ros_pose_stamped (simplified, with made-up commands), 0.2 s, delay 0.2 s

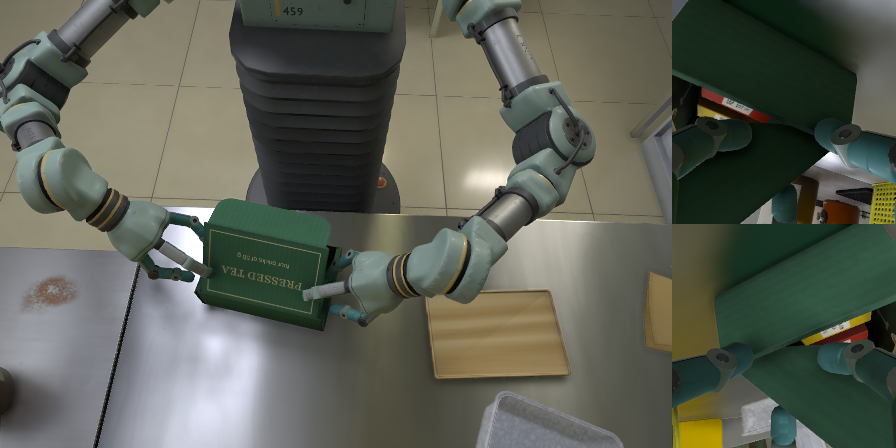R 526 -171 91, 18 65 -74, -43 73 53, 47, tips 0 -31 147, 27 17 147, -28 16 147. L 563 40 90, -6 -66 -74, 65 54 -54, 48, tips 0 31 147, 27 -17 147, -29 -16 147. Base. Camera 791 48 789, -45 0 -89, -4 100 2
right_pose: {position: {x: 0.5255, y: -0.1705, z: 0.0909}, orientation: {x: -0.177, y: 0.916, z: 0.322, w: 0.160}}
right_gripper: {position: 0.0475}
right_thumb: {thumb_x: 0.0000, thumb_y: -0.0307, thumb_z: 0.1465}
right_index: {index_x: 0.0275, index_y: 0.0170, index_z: 0.1466}
right_middle: {middle_x: -0.0281, middle_y: 0.0158, middle_z: 0.1471}
left_pose: {position: {x: 0.5630, y: 0.0403, z: 0.0903}, orientation: {x: 0.335, y: 0.872, z: -0.344, w: 0.096}}
left_gripper: {position: 0.0478}
left_thumb: {thumb_x: 0.0000, thumb_y: 0.0308, thumb_z: 0.1468}
left_index: {index_x: 0.0265, index_y: -0.0166, index_z: 0.1467}
left_middle: {middle_x: -0.0293, middle_y: -0.0165, middle_z: 0.1470}
base: {forward: 0.0000, left: 0.0000, turn_left: 0.000}

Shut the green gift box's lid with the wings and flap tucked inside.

right_pose: {position: {x: 0.5265, y: -0.1708, z: 0.0861}, orientation: {x: -0.177, y: 0.916, z: 0.321, w: 0.160}}
right_gripper: {position: 0.0442}
right_thumb: {thumb_x: 0.0000, thumb_y: -0.0313, thumb_z: 0.1464}
right_index: {index_x: 0.0256, index_y: 0.0158, index_z: 0.1466}
right_middle: {middle_x: -0.0262, middle_y: 0.0149, middle_z: 0.1469}
left_pose: {position: {x: 0.5642, y: 0.0401, z: 0.0858}, orientation: {x: 0.335, y: 0.872, z: -0.343, w: 0.095}}
left_gripper: {position: 0.0436}
left_thumb: {thumb_x: 0.0000, thumb_y: 0.0310, thumb_z: 0.1468}
left_index: {index_x: 0.0255, index_y: -0.0156, index_z: 0.1467}
left_middle: {middle_x: -0.0253, middle_y: -0.0144, middle_z: 0.1470}
base: {forward: -0.0001, left: 0.0000, turn_left: 0.000}
